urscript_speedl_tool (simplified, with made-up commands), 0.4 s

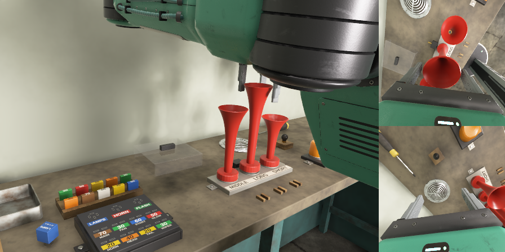R 286 211 1053, 0 100 1, 20 1 -98, 93. L 194 152 828, -1 100 2, 75 2 -66, 93. Base. Camera 412, 1 30 95, 100 -4 0

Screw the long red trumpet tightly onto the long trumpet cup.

right: speedl(in_tool([0.000, 0.000, 0.000, 0.00, 0.00, 0.00]), a=5)
right: rq_move(39)
left: speedl(in_tool([-0.001, 0.001, 0.000, 0.00, 0.00, -1.00]), a=5)
left: rq_move(40)
set_base([0.000, 0.000, 0.000])
